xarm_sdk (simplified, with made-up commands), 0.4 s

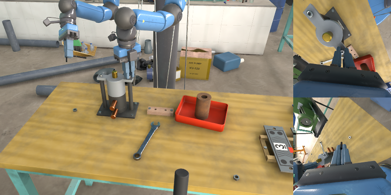R 608 -162 225, 58 34 -74, -18 -84 -52, 5. L 592 124 188, 0 0 -100, -87 50 0, 12. Base. Camera 1307 555 662, -73 -36 -58, -43 90 -2
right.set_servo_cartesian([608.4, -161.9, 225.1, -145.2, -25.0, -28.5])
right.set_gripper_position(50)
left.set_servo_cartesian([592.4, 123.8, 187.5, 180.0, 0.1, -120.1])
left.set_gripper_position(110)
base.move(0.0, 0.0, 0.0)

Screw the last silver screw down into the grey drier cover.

right.set_servo_cartesian([608.6, -162.0, 225.1, -145.2, -25.0, -28.5])
right.set_gripper_position(0)
left.set_servo_cartesian([592.7, 123.8, 187.2, 180.0, 0.1, -171.5])
left.set_gripper_position(0)
base.move(0.1, 0.0, 0.0)
